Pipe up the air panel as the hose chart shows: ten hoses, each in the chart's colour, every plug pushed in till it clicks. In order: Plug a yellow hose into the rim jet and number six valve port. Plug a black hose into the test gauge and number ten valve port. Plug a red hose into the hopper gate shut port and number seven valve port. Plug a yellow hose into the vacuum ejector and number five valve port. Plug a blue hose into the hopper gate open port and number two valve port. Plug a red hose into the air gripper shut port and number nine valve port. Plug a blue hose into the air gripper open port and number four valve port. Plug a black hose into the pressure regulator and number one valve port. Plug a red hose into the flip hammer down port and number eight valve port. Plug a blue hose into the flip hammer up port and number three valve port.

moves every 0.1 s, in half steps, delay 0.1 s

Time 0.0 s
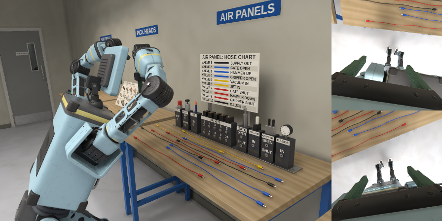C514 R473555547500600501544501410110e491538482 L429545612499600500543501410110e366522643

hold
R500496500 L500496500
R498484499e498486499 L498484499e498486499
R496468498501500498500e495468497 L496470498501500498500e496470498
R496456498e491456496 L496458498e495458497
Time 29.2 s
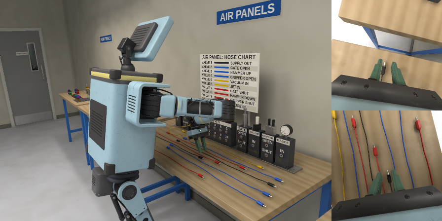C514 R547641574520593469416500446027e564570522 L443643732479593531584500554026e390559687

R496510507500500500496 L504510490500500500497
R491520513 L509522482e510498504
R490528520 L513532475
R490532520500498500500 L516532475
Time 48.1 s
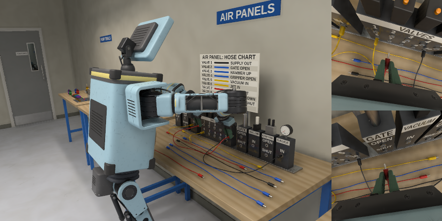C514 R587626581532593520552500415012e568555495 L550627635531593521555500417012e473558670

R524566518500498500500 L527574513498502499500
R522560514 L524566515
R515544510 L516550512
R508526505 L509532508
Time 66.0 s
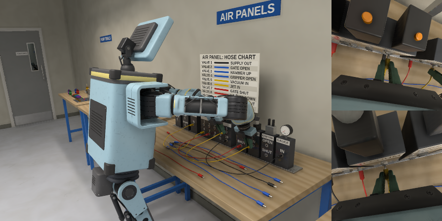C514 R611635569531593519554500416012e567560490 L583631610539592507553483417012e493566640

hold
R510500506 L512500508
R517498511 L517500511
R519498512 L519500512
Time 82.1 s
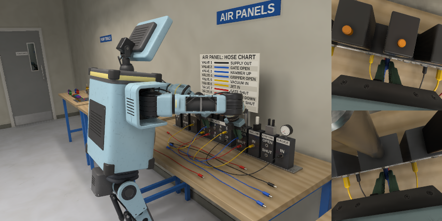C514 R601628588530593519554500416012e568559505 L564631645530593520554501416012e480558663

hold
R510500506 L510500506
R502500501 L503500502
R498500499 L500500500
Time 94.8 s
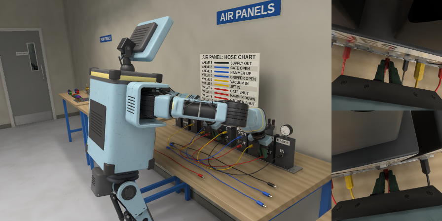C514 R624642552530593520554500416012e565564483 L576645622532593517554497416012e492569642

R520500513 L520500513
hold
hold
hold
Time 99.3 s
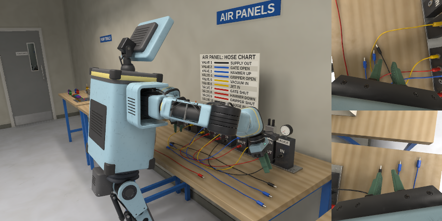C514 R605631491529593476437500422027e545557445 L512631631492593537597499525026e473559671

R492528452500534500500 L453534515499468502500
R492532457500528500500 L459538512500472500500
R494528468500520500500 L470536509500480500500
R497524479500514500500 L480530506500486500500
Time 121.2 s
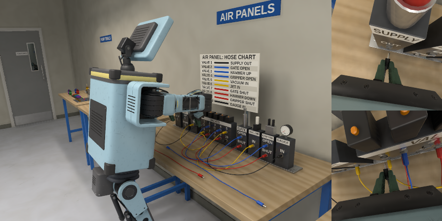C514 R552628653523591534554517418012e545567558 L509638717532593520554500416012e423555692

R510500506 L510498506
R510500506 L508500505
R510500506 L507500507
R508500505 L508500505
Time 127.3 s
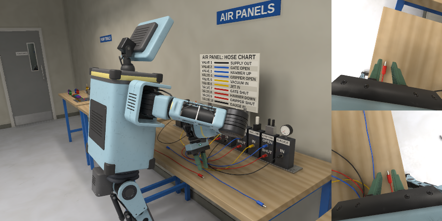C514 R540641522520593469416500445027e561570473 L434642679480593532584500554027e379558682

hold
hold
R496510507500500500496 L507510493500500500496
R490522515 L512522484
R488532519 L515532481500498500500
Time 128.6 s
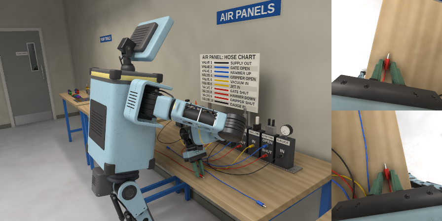C514 R537652527521593469417500445023e562577482 L437653674479593532584500554023e391562687

R500504500499500502477 L500508500500500500477
hold
hold
hold
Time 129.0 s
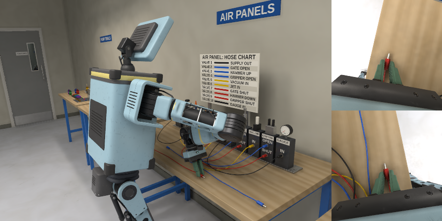C514 R537652527521593469417500445012e562577482 L437653673479592532584501554012e391562687

hold
hold
R499486502 L504488505499502497500
R498464506499498502500 L508466505499504497500
R506434513501494498500 L511434505500506500500
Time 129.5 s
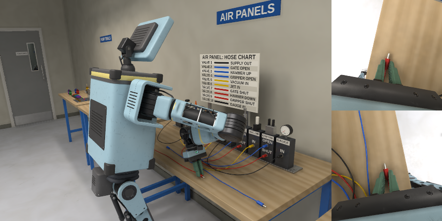C514 R537652527520593469417500445012e563577482 L437653673480593531584500554012e390562687

R505416518500492500500 L516412505500508500500
R507410526500488500500 L530404509500510500500
R510414537500484500500e518436535 L544408516501516503500
R515418555499478502500e519420555 L553414517501524503500
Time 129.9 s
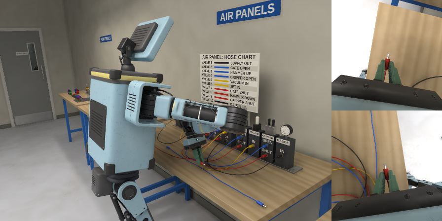C514 R538635531523593471420501439012e565569483 L441635675483593533587499549012e385558685

R519426571499470502500e515416569 L555424514500530500500
R521446579500466500500e508436569 L553444510500534500500
R521466582500464500500e503462566 L554462508500536500500
R522478585500464500500 L560476510500536500500
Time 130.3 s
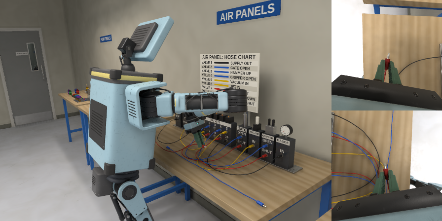C514 R541619546528593476435500424012e568553496 L453619678489593536596500529012e389555687

R522488585500464500500 L565486513500536500500
R520490584501464498500 L566490516500536500500
R517492582502464501500 L564490515500538500500
R514492582502462501500 L562492514500538500500
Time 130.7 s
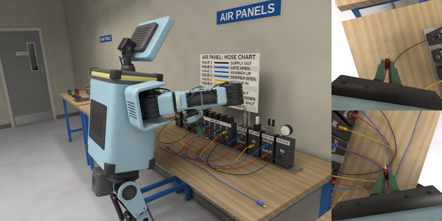C514 R546615564534593484458500409012e568549509 L467616681499593537600500502012e397553690

R514494582503462499500 L562494511501536498500e529488507
R513496580501464498500 L560494510501536498500
R513496577500464500500 L556494509500538500500
R510496577502464501500 L556496509500538500500
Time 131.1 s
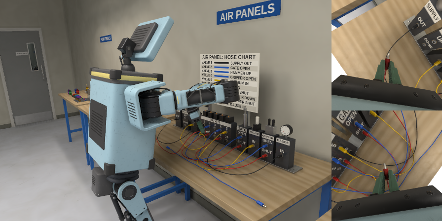C514 R549614582537593494485500401012e566548520 L480614683510593536597500474012e404551691

R507498575502464501500 L554498508500536500500
R505500574500462500500 L553498506500536500500
R505500574500462500500 L552500504500538500500
R504502576502464501500 L553502506500538500500
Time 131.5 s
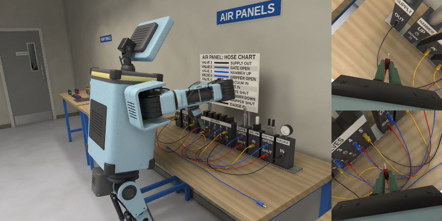C514 R551613599537593504513499401012e564548528 L492613685519593532585500448012e410550692

R504506576503464499500 L552506507500536500500
R510518577503464499500 L556520509500536500500
R516534579500464500500 L561536513499536497500e538504500
R522552566500472500500 L557554515499528497500
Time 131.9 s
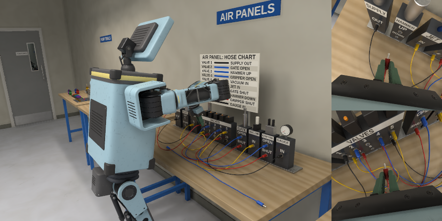C514 R552615615535593515539500408012e561550537 L504615687527593525567500426012e416550692

R524562551502482501500 L549564517500518500500
R524570537502488501500 L539574518500510500500
R525570528 L534576517501506498500
R523568519501498498500 L528574516
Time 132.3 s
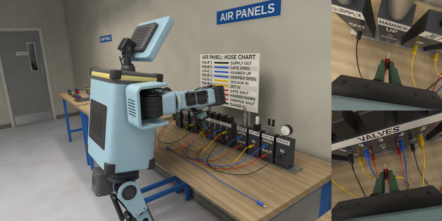C514 R557627628531593520554500416012e557558544 L515629690531593520555500417012e426554692

R522562514 L522566514
R516546508 L515548510500500500500
R511528505 L508532505
R504514500500500500500 L503514502
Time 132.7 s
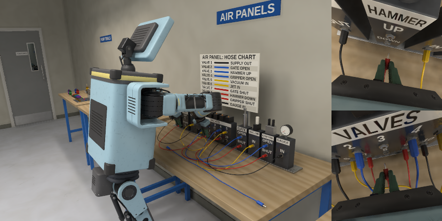C514 R562640631531593520554500416012e554566547 L520643693532593520554500416012e433561690

R500506500
L500500500
hold
R500500500
hold
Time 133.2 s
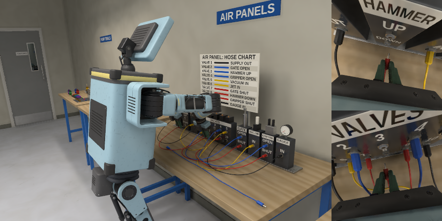C514 R563642631531593520554500416012e554567548 L521645694532593520554500416012e434562690

hold
R510498499 L505500510
R519498500 L509498520
R523500501 L510498521
R519500503 L511498516
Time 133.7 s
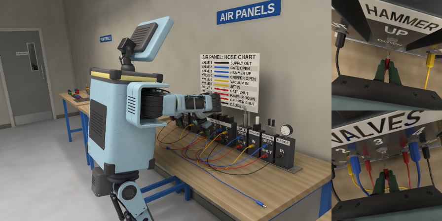C514 R564642631531593521554500416012e554567547 L522645696532593520554500416012e434562690

R516500505 L510500511
R511500505 L511500509
R508500505 L510500506
R508500505 L508500505
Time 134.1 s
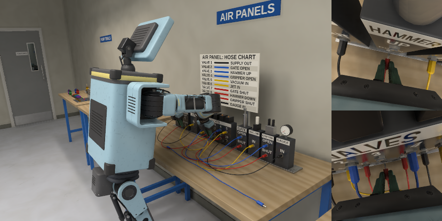C514 R568642632531593520554500416012e553567548 L524645699532593520554500416012e436562689

R508500505 L508500505
R507500507 L508502505
hold
hold
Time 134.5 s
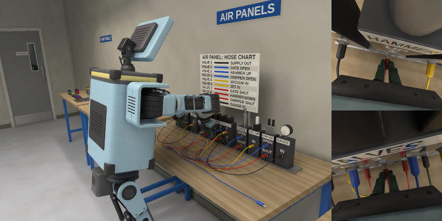C514 R569642633531593520554500416012e553568549 L525644699531593520554500416012e438562689

hold
hold
R510500506 L508500505
R517498511 L515500510
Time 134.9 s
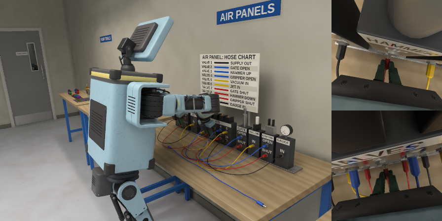C514 R570642633531593520554500416012e553568549 L526644700532593520554500416012e438562689

R519498515 L519500512
R519500515 L520500513
R521500516 L522500514
R521500516 L520500513
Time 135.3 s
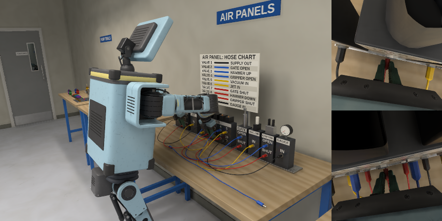C514 R571642634530593519554500416012e551569550 L527644701531593520554500416012e440563688

hold
hold
hold
R509500508 L510500506e500492500
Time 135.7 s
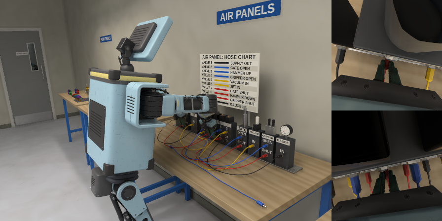C514 R572642634530593519554499416012e551569551 L527644701530593520554500416012e441563688

R503500502 L503500502
R500498500 L500500500
R498498499 L498500499
hold
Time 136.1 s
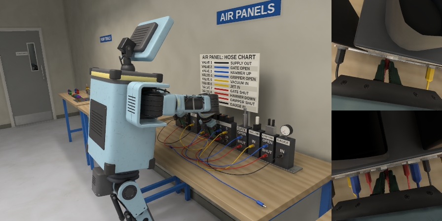C514 R572642634531593520554500416012e552568550 L527644701531593520554500416012e440562689

R498498499
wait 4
L497500498
hold
L495500497
hold
hold
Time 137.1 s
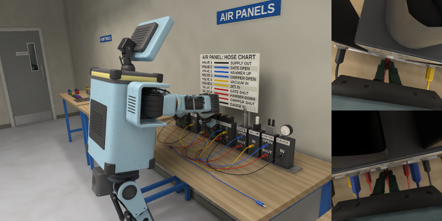C514 R572642634532593521554500416012e552568549 L527644701532592520554500416012e439562689

R497498498500500500514 L495500497499500502514
hold
R498498499
hold
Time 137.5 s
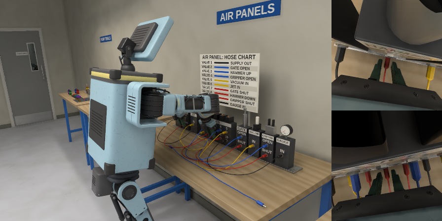C514 R571642634532593521554500416026e552568549 L526645700532593520554500416026e439562689

R497494498 L497490498
R490480494 L488476492
R480458487 L476454485
R466440478 L465434477
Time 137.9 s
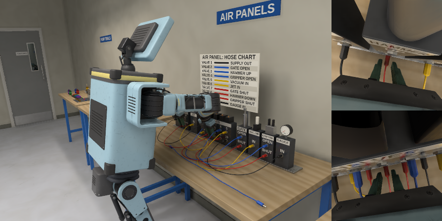C514 R570639633532593521554500416026e553567548 L525641699531593520554500416026e437560689

R464432463500504500500 L457424470500498500500
R470432443500510500500 L455424462500492500500
R484448421499516502500 L464440456500484500500
R502468404499524502500 L477464454500478500500
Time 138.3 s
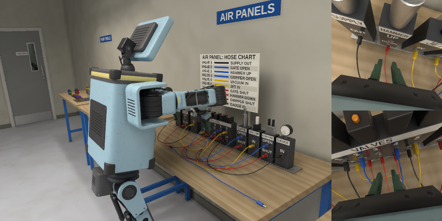C514 R562624624533592520550501414026e559557541 L516625692531592522557500418026e427554691

R515488395499528502500 L486486455499476502500
R519496391497530501500 L489494458499474502500
R522498391498532499500 L489496458500472500500
R522500391500532500500 L490500456500474500500e524494496
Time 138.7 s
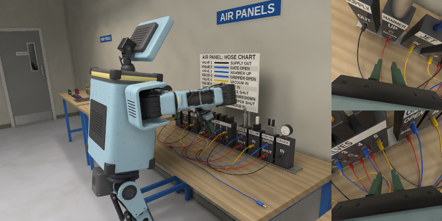C514 R565621601536593512532500405026e565553524 L512622682526593527572500430026e427552691

R520502390499530502500 L490502456500474500500e527494496
R521504392497530501500 L490502456500474500500
R521508392497532501500 L489508458500472500500
R521508392500532500500 L491508459500472500500
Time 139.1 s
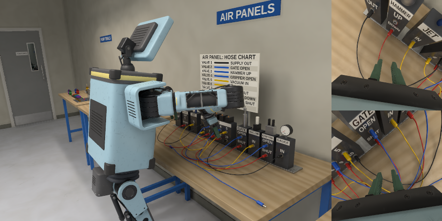C514 R570622577537593504509500400026e568552505 L510622673520593532584500446026e432551690

R519508391500530500500 L489508458500474500500
R519510391498530499500 L490508456500474500500
R518510393497530501500 L490510456498474499500
R520512394499530502500 L489512458498474499500
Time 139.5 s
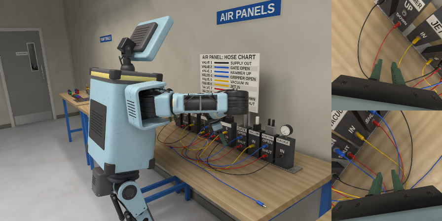C514 R574624554537593495486500401026e566553485 L508624663514593535594500465026e440553689

R520512394500530500500 L491512459500474500500
R520512394498530499500 L490514456499474502500
R520512394498530499500 L490512456499474502500
R520512394500530500500 L489512458500474500500
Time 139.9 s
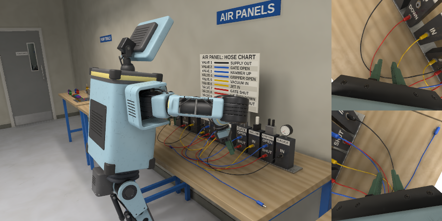C514 R579627530535593487464500407026e560555466 L505626654506593537599500484026e448556686

R518512393500530500500 L489514458500474500500
R520512394500530500500 L489514458500474500500e538512481
R520514394500530500500 L491514459500474500500
R520514394497530501500 L491512459500474500500
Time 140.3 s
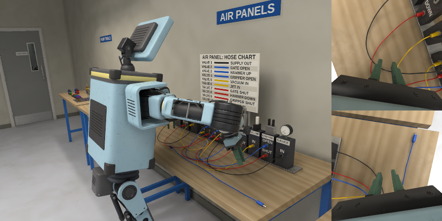C514 R583629507531593480443501418026e549556448 L503629645499593538600500504026e456559682

R520512394497530501500 L490514456500474500500
R519516396500528500500 L489518458500474500500
R518520398501528498500 L491522459500474500500
R518524400498528499500 L491528459498474499500
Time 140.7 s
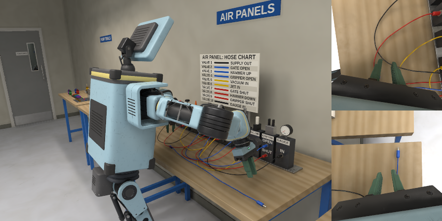C514 R587633484525593473427500432026e537557437 L501633636491593537597500524026e463564678

R518526409498526499500 L490532463498478499500
R515528424500522500500 L493534470500482500500
R510526443500516500500 L495532478500486500500
R506520464500510500500 L497524486500490500500
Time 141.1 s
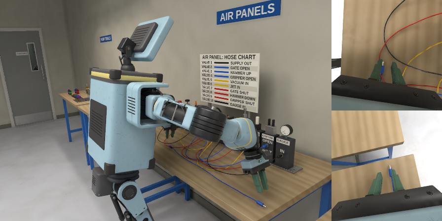C514 R591639465520593469415500447026e531556432 L499640628486593535592500539026e467570673

R503512481500506500500 L497514493
L499506497
hold
hold
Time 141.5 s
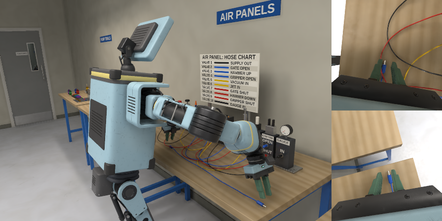C514 R591641462519593468414500450026e530557432 L499642627484593534591500542026e468573672

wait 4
L502500501
hold
L502500501
hold
hold
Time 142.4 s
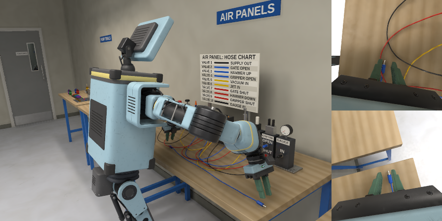C514 R591641462519593468414500450026e530557432 L499642627485593534591500542026e468573672

R492514509500500500497 L498514511500498500488
R486530517 L493530522
R484538521 L491540525
R488538519 L494538520500498500500
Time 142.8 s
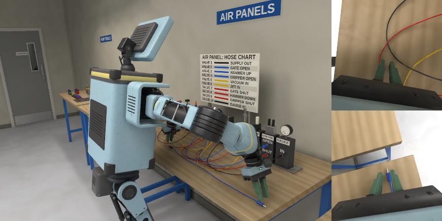C514 R589645464519593468414500450023e531557433 L498647630484593534590500543014e467574672

R491534511 L497532512
R495526504 L500526504500500500514
L499514502
L500504500
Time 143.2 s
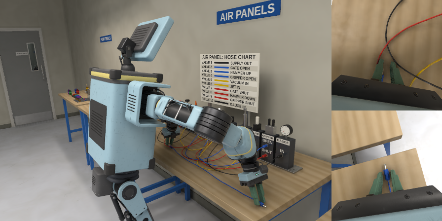C514 R588652466518593468414500450023e535558435 L497653632484593534590500543026e465577673

R502500501
L501500498
L505500489
L506500480
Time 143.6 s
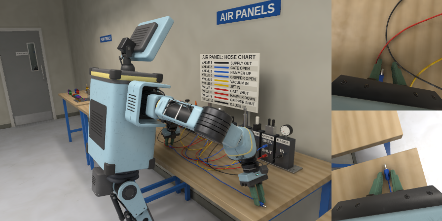C514 R588652466519593468414500450023e535558436 L498653632484593534590500543028e465578673

L507500474
L509500470
L509500470
L508500472
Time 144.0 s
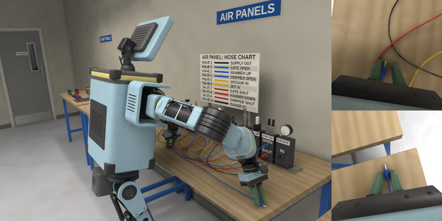C514 R588652466519593468414500450023e535558436 L500653626484593534590500543028e468579670

R500504500 L508504477
R500506500 L506506483
R498506499 L503506492
hold
